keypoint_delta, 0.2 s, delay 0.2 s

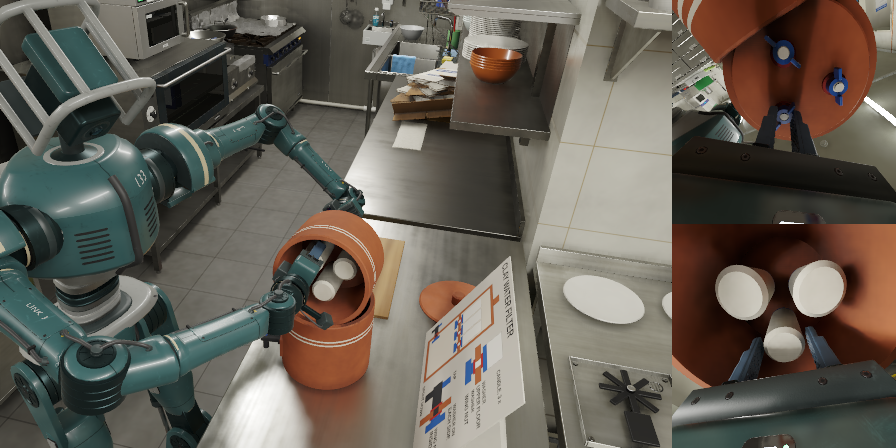R -21 635 922, 26 12 96, -41 91 0, 59. L 12 647 1042, -27 -11 -96, 75 -64 -14, 19. Base. Camera 919, 2 51 86, 100 -4 0

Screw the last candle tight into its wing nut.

R501500500429504518567494482 L500500501487512502516488496 B500500500
